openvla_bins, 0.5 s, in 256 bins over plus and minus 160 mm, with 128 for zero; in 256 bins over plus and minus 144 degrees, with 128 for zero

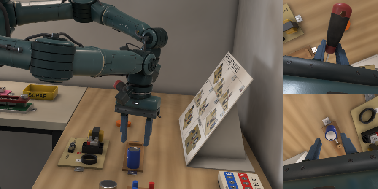R -17 119 1255, -8 96 27, -96 -15 25, 52. L -24 9 1510, -30 86 40, 61 -15 78, 26. Base. Camera 1346, 7 -96 -26

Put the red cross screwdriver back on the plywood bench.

128 128 128 128 128 128 121 148 147 136 130 89 112 23 128 128 128
